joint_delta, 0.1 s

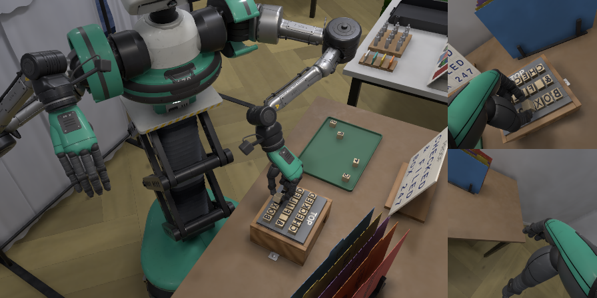R joints 24 70 23 139 80 -106 41, 352 -302 365, 0 0 -100, 100 0 0, 96, tips 15 -12 123, 21 106 124, 4 106 125, -13 107 122, -28 104 102. L joints 92 46 -102 124 48 -83 117, 443 101 124, -2 -19 -98, -87 -48 11, 6, tips 16 -32 124, 16 -62 125, 7 -45 62, -10 -42 56, -22 -42 51. Torso joints 269. Base. Camera 983 -316 954, -64 31 -70, 48 88 -5

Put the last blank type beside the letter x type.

Rt500500500i500500500m500500500r500500500 L499508497507489506499494t502487496i502513496m500500500r500500501l500500500 B500500500
